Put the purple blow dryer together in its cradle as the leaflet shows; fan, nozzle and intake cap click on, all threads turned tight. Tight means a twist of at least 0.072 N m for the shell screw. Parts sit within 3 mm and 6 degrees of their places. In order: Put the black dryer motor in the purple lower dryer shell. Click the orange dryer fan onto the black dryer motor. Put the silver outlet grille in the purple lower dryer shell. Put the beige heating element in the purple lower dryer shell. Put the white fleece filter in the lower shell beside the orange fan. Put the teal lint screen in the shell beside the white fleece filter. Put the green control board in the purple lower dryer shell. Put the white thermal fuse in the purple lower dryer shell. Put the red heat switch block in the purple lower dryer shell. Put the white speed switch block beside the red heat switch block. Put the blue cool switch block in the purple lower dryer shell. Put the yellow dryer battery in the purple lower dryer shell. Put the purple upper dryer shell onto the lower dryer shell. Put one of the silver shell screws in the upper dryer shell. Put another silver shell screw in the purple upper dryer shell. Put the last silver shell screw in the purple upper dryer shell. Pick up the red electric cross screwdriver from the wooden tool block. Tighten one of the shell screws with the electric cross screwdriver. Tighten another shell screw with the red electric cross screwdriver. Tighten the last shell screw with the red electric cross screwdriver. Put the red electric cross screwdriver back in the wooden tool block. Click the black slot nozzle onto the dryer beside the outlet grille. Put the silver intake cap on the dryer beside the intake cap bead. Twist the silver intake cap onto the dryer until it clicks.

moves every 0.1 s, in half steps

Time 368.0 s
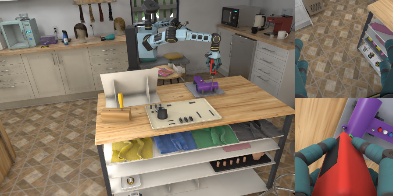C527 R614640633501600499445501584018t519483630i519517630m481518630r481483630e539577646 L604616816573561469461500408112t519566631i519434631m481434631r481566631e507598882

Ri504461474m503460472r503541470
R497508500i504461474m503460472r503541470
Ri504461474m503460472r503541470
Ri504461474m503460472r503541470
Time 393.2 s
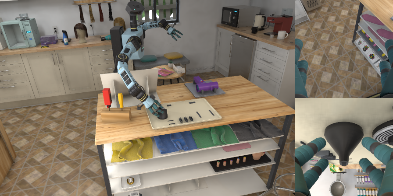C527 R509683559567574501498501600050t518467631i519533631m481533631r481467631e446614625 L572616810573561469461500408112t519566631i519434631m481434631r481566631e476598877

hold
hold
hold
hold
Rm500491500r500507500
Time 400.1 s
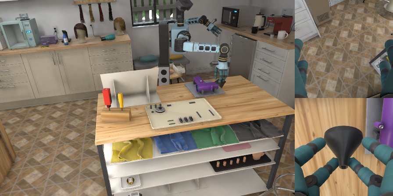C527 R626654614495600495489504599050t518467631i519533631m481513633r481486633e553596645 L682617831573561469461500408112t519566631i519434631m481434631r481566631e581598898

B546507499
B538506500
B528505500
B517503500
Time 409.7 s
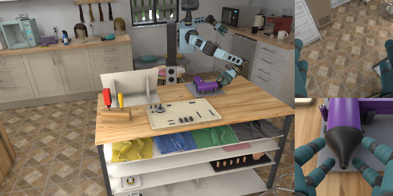C527 R636676647426565486482500598050t518467631i519533631m481522632r481477633e609607647 L697617833573561469461500408112t519566631i519434631m481434631r481566631e600597899

Rm500500499r500500499
Rr500502499
Rr500502499
Rm500499499
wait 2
R512488505
R524476505
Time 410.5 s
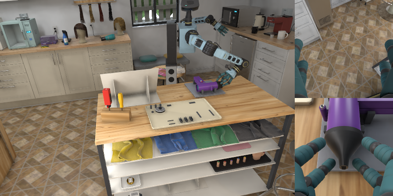C527 R636676647426565486482500598050t518467631i519533631m481521631r481479631e609606647 L697616833573561469461500408112t519566631i519434631m481434631r481566631e600597899

R534450507e528472507 Le502500498
R534434507e528452507 Le502500498
R524440505e522454509
Re512470505
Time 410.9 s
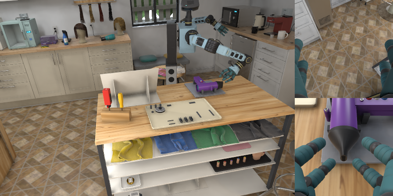C527 R642668648426566486482500598050t518467631i519533631m481521631r481479631e613601648 L697617833573561469461500408112t519566631i519434631m481434631r481566631e600597899

hold
hold
hold
hold
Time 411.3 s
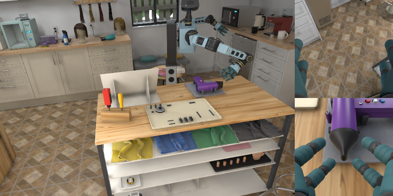C527 R642666648426566486482500598050t518467631i519533631m481521631r481479631e613600649 L697616833573561469461500408112t519566631i519434631m481434631r481566631e600598899

Rt500498501i500502501m500502501r500498501
Rt500490502i500510502m500513503r500487503
Rt500479502i500521502m500529503r500471503
Rt500475500i500528500m500539500r500461500
Rt500477498i500524498m500534497r500466497
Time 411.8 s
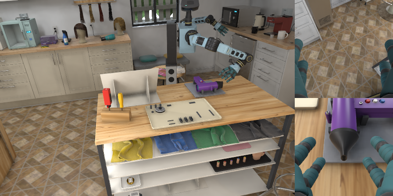C527 R642666648426566486482500598087t518447634i519551634m481545635r481455635e613600649 L697616833573561469461500408112t519566631i519434631m481434631r481566631e600598899

Rr500479496
hold
hold
hold
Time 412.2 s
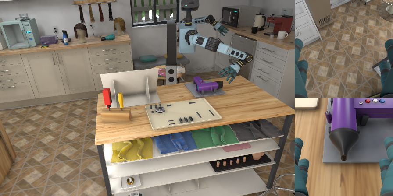C527 R642666648426566486482500598112t518434631i519565631m481566631r481435631e613600649 L697616833573561469461500408112t519566631i519434631m481434631r481566631e600598899

R498466500t501512500i500489500m500488500r500511500e500468502 Le502500498
R498438500e498444504
R496438500t500510499i500490499m500489499r500511499e498444504
R496460500t500509499i500491499m500490499r500510499
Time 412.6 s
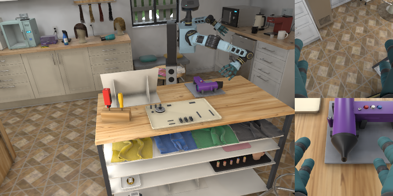C527 R642659648426566486482500598093t519445632i519555632m481555631r481445632e613594649 L697617833573561469461500408112t519566631i519434631m481434631r481566631e600598899

Rt500510500i500490500m500489499r500511500
Rt500511494i500488495m500488493r500512494
Rt500512488i500488490m500486487r500512488
Rt500516483i500484484m500483483r500517483
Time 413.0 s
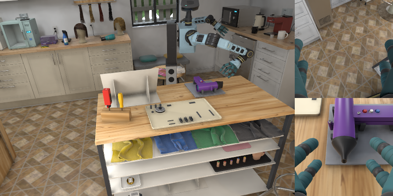C527 R642657648426566487482500598066t519459626i519542628m481541626r481459627e613592649 L697616833573561469461500408112t519566631i519434631m481434631r481566631e600598899

Rt500514486i500486485m500486486r500514485 B500500499
Rt500510490i500489488m500490490r500511489 B497500490
Rt500507494i500492492m500493494r500508493 B493501475
Rt500502499i500497499m500497498r500503498 B489502459
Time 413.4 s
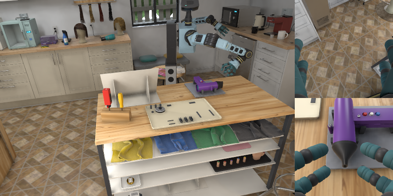C527 R637657647425565489485500599036t519475611i519527612m481526611r481474611e607592648 L698617829572561466458500409112t519566631i519434631m481434631r481566631e602598898

Rt500507496i500487494m500488494r500512494 B486502445
Rt500501499i500498498m500498499r500502499 B483502436
Rr500500499 B482503431
Ri500503500m500504501 B482503431
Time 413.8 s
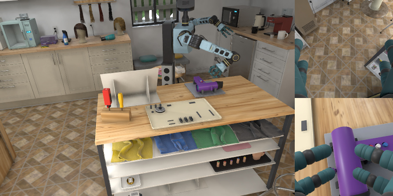C527 R606657639425566503503500600028t519478609i519522609m481521609r481479609e578592646 L699616808565561454442500418112t519566631i519434631m481434631r481566631e618598893

B483502435
B485502444
B489502457
B493501473
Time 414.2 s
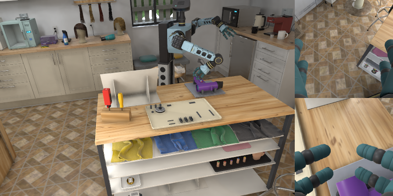C527 R577657638426566515520500598030t519477609i519523609m481523609r481477609e550592649 L696616788556561444429500429112t519566631i519434631m481434631r481566631e632598886

hold
hold
R498500501502498499500 B500500500
R491508493516484492500
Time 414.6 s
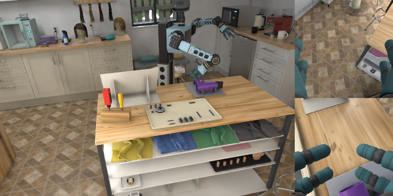C527 R574657638426565517522500598030t518477609i519523609m481523609r481477609e547592650 L697617786555561443428500431112t519566631i519434631m481434631r481566631e633598885

R480516486533470481500e468522499
R475524479546458474500e460530500
R472528476551452472500e456532502
R473530474551448472500
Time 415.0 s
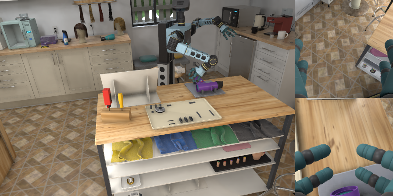C527 R571661635431570517501477597030t519477609i519523609m481523609r481477609e542595650 L696616786555561443428500431112t519566631i519434631m481434631r481566631e633597885

R473530474551448470500
R471528475551446470500
R469528473549446471500
R468526471549444471500
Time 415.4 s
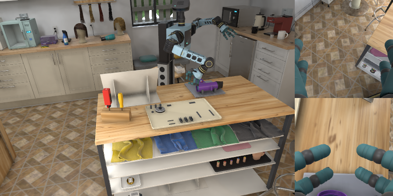C527 R567666631437576519469453583030t518477609i519523609m481523609r481477609e536598651 L696616786555561443428500431112t519566631i519434631m481434631r481566631e633597885

R467526470546442470500
R467526468544440470500
R465526468542438469500
R462524467538438471500
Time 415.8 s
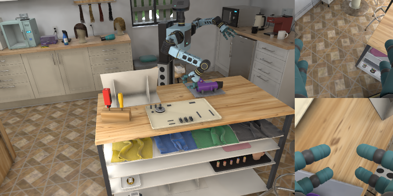C527 R562670625444580520438443553030t518477609i519523609m481523609r481477609e531600652 L696616786555561443428500431112t519566631i519434631m481434631r481566631e633597885

R461522465538436471500
R461522464535434474500
R458520462535432474500
R457520460531430475500
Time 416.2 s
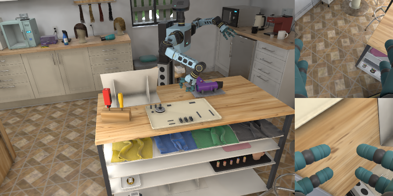C527 R556674619450585518416447515030t519477609i519523609m481523609r481477609e527602653 L696616786555561443428500431112t519566631i519434631m481434631r481566631e633597885

R454518462530430478500
R453516460528428479500
R451514461527428481500
R450512457525428482500
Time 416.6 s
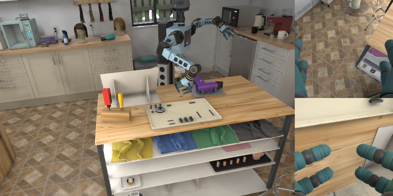C527 R549677612454588514413459473030t519477609i519523609m481523609r481477609e522604655 L696616786555561443428500431112t519566631i519434631m481434631r481566631e633597885

R450512457524426485500
R447508456523424487500
R448506458522424492500
R445504456519422495500
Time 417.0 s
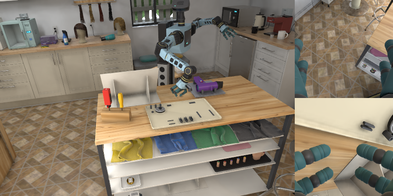C527 R541679605457590508430472435030t519477609i519523609m481523609r481477609e519605657 L696616786555561443428500431112t519566631i519434631m481434631r481566631e633597885

R445502456519422495500
R445500456518422497500
R445498457518422502500
R445496456517422506500
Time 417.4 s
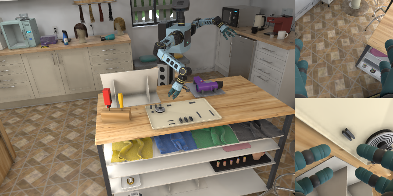C527 R532680598457590499464482409030t519477609i519523609m481523609r481477609e516605658 L696616786555561443428500431112t519566631i519434631m481434631r481566631e633598885

R445492456518424508500
R445490456517424511500
R445488456516424513500
R446488458516424513500e483506511
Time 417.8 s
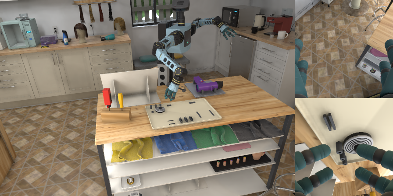C527 R523679590455588489506491401030t518477609i519523609m481523609r481477609e514605660 L696616786555561443428500431112t519566631i519434631m481434631r481566631e633598885

R448494460514428514500e483506511
R461514470511444511500
R473536480507462508500
R486534490504480505500
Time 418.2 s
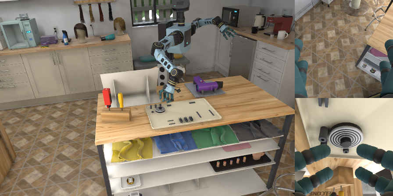C527 R516680584454587480539499408030t519477609i519523609m481523609r481477609e512606661 L696616786555561443428500431112t519566631i519434631m481434631r481566631e633598885

R494522496
hold
hold
hold
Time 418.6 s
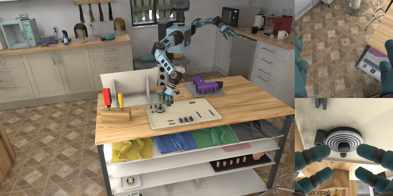C527 R516683583454586479542500409030t518477609i519523609m481523609r481477609e514605660 L696616786555561443428500431112t519566631i519434631m481434631r481566631e633598885

hold
R499498503
hold
R500496504
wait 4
Rm500495504r500505504
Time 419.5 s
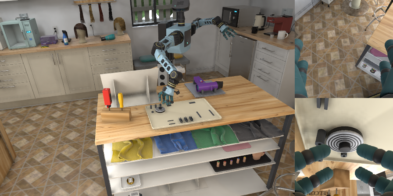C527 R516683584454586479542500409030t519477609i519523609m481523609r481477609e513605660 L696616786555561443428500431112t519566631i519434631m481434631r481566631e633598885

hold
Rm500494504r500506504
Rm500494503r500506503
Rm500494503r500506503
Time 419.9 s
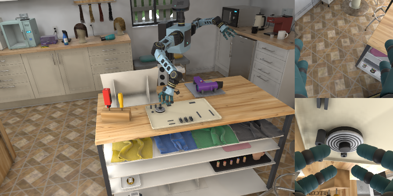C527 R516683584454586479542500409030t518477609i519523609m481517614r481483614e513605660 L696616786555561443428500431112t519566631i519434631m481434631r481566631e633598885

Rm500494503r500506503
Rm500494503r500506503
Rm500495503r500505503
Rm500498503r500502503
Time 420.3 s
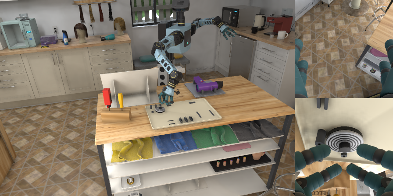C527 R516683584454586479542500409030t518477609i519523609m481511617r481490617e513605660 L696616786555561443428500431112t519566631i519434631m481434631r481566631e633598885

Rm500500504r500500504
Rm500502504r500498504
Rm500503504r500497504
Rm500504504r500496504
Rm500505504r500495504
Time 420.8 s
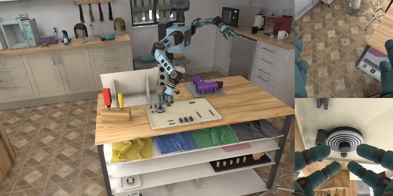C527 R516683584454586479542500409030t519477609i519523609m481513624r481487623e513605660 L696616786555561443428500431112t519566631i519434631m481434631r481566631e633598885

Rm500505504r500495504
Rm500505504r500495504
Rm500505504r500495504
Rm500505503r500495503
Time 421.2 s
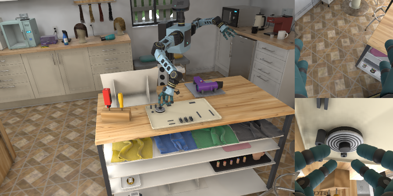C527 R516683584454586479542500409030t519477609i519523609m481520628r481481628e513605660 L696616786555561443428500431112t519566631i519434631m481434631r481566631e633598885

Rm500505503r500495503
hold
Rr500497502
hold
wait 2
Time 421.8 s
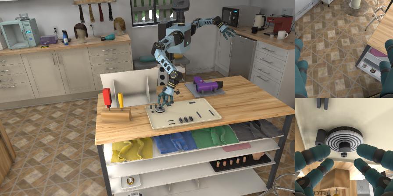C527 R516683584454586479542500409030t518477609i519523609m481524631r481476631e513605660 L696616786555561443428500431112t519566631i519434631m481434631r481566631e633598885

R500510500499498498500
R499522498
R499532498
R497532499499500498500
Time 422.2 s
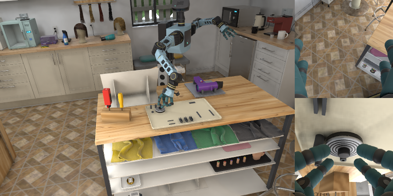C527 R516687583455587478543500410030t519477609i519523609m481524631r481476631e515605659 L696616786555561443428500431112t519566631i519434631m481434631r481566631e633598885

R500526500
R498518501
R499510503
hold
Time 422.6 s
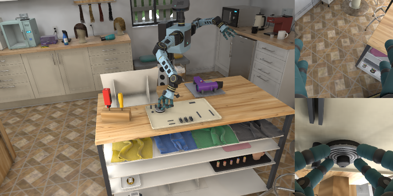C527 R516690583455587478543500410030t519477609i519523609m481524631r481476631e517605658 L696616786555561443428500431112t519566631i519434631m481434631r481566631e633598885

hold
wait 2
Rm500491501r500502500
Rr500508501
Rm500492501
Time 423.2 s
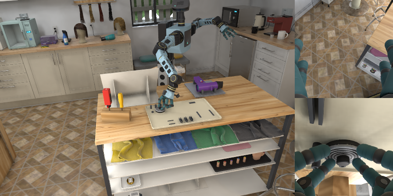C527 R516689583455587478543499410030t518477609i519523609m481521632r481480632e517605658 L696616786555561443428500431112t519566631i519434631m481434631r481566631e633598885

Rm500491501
Rm500490500r500505500
Rr500505500
Rm500493499r500506500
Rm500495499r500507500
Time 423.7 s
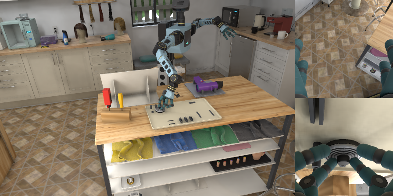C527 R516689583455586478543499410030t519477609i519523609m481517634r481482633e517605658 L696617786555561443428500431112t519566631i519434631m481434631r481566631e633598885

hold
Rm501496499
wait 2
R497500499
R497492499
R497480499e489492504
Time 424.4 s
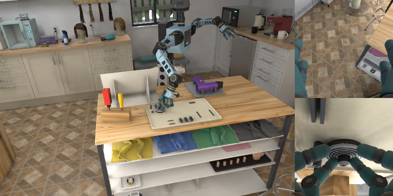C527 R516689583455587478543500410030t518477609i519523609m481518634r481483634e516605658 L696617786555561443428500431112t519566631i519434631m481434631r481566631e633598885

R498466501m500495499
R499454503m500493499r500506499
R499450503m500492499r500507499
R499460503
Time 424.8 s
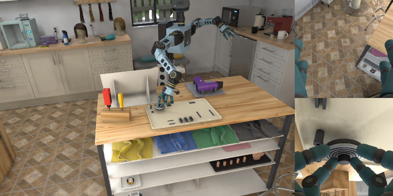C527 R516682583456587478543499410030t518477609i519523609m481517635r481483635e514604660 L696616786555561443428500431112t519566631i519434631m481434631r481566631e633598885

Rm500491499r500508499
hold
hold
hold
hold
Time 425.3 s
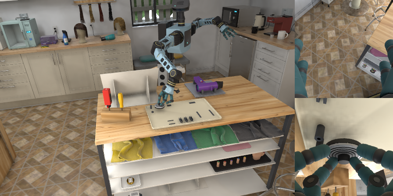C527 R516680583455587478543499410030t518477609i519523609m481517636r481483636e513604660 L696616786555561443428500431112t519566631i519434631m481434631r481566631e633598885

R534478534507502478500
R570460566514506458500
R597442592519508442500e435508550
R607436603522508434500e439516553
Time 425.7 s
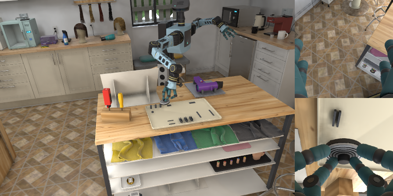C527 R527675593474596485540497408030t518477609i519523609m481517636r481483636e506604665 L696616786555561443428500431112t519566631i519434631m481434631r481566631e633598885

R610434606523508431500e445520553
R612434605525508431500e454524549
R612436605525508431500e459528550
R613436607525508431500e463534550
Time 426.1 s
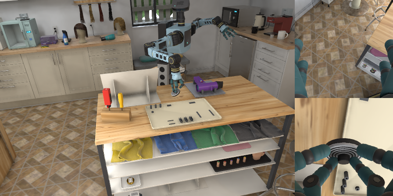C527 R546665609511599497534494406030t518477609i519523609m481517636r481483636e498607673 L696616786555561443428500431112t519566631i519434631m481434631r481566631e633598885

R611438608525508431500e469538548
R611436608525508431500e473542548
R611438608525508431500e478548549
R613438607525508431500e482552549
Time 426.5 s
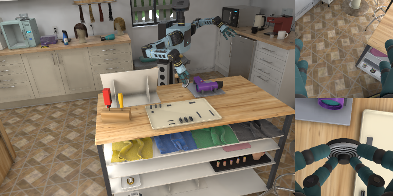C527 R564655626546588507527494404030t518477609i519523609m481517636r481483636e493614681 L696616786555561443428500431112t519566631i519434631m481434631r481566631e633598885

R613440607526508428500e486556552
R612440605527508430500e490558553
R603442598534514436500e494554547
R590446586542522448500e498544539
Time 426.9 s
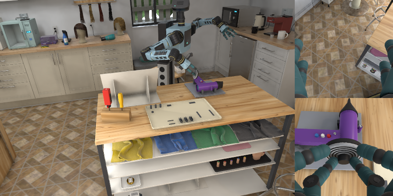C527 R583645643575565515520500402030t518477609i519523609m481517636r481483636e491622689 L696616786555561443428500431112t519566631i519434631m481434631r481566631e633597885

R564454563554532467500
R539462541562536483500
R519472521568538498500
R505478509570538506500
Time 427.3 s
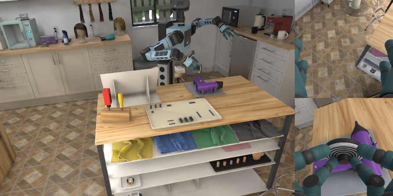C527 R589639649583552518501531405030t518477609i519523609m481517636r481483636e490624692 L696616786555561443428500431112t519566631i519434631m481434631r481566631e633597885

R500482504570538510500
R496482501571538512500e494478496
R496482501570538514500e494478496
R494484500570538514500
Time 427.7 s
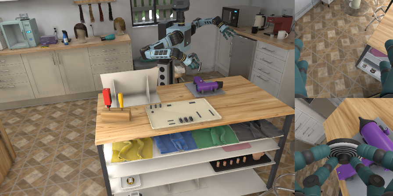C527 R589636649584550521480564426030t518477609i519523609m481517636r481483636e489620691 L696616786555561443428500431112t519566631i519434631m481434631r481566631e633597885

R494486500568538515500
R493488498568538515500
R495490498568536517500
R495492498568536517500
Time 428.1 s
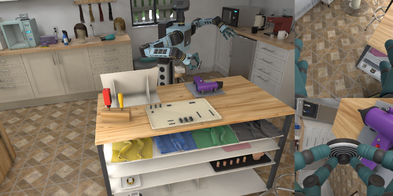C527 R588635649584550522461584462030t518477609i519523609m481517636r481483636e488615691 L696616786555561443428500431112t519566631i519434631m481434631r481566631e633597885

R495492498568538517500
R495494498568538517500e497474497
R493496498568538517500
R493498498568538517500
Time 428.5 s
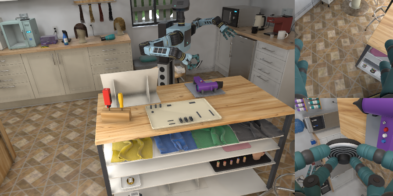C527 R587634648584549524449586505030t518477609i519523609m481517636r481483636e488610690 L696616786555561443428500431112t519566631i519434631m481434631r481566631e633597885

R493498498569538519500
R495498498567536520500
R495498498567536520500
R495500498567536520500
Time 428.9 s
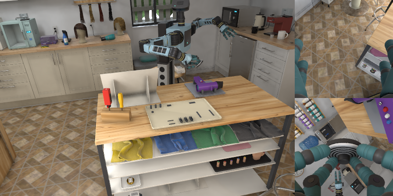C527 R586634648584548525446570546030t519477609i519523609m481517636r481483636e487604689 L696616786555561443428500431112t519566631i519434631m481434631r481566631e633597885

R494500496567538520500e499474498
R492500496567538520500
R492498496566538518500
R492498496567538520500
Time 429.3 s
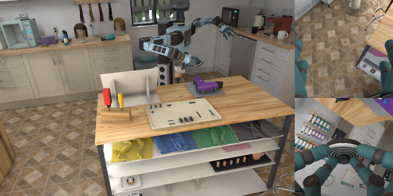C527 R585634647584548525453541578030t518477609i519523609m481517636r481483636e487600689 L696616786555561443428500431112t519566631i519434631m481434631r481566631e633598885

R494500496567538520500
R494500496569538519500
R494500496567538520500
R492500495567538520500
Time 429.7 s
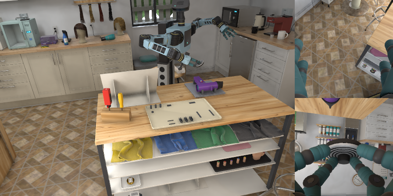C527 R585634646584547525470503595030t518477609i519523609m481517636r481483636e488594689 L696616786555561443428500431112t519566631i519434631m481434631r481566631e633598885

R492498495567538520500
R492498495567538520500
R492500495567538520500
R492500495567538520500e507472497
